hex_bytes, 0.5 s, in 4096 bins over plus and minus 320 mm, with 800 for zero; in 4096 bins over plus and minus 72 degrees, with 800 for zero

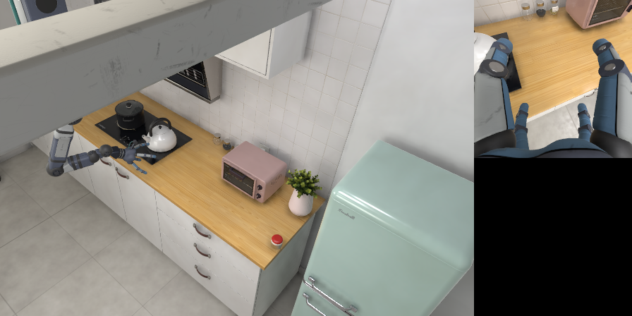R -460 1486 1650, 75 53 39, 0 60 -80, 150, tips 0 -86 146, 85 0 147, 0 87 146, -85 0 146. Base. Camera 1680, 4 66 75, 100 -6 0

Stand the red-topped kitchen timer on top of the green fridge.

8008008008008008000008008008008008008008008008008008008008733FE800
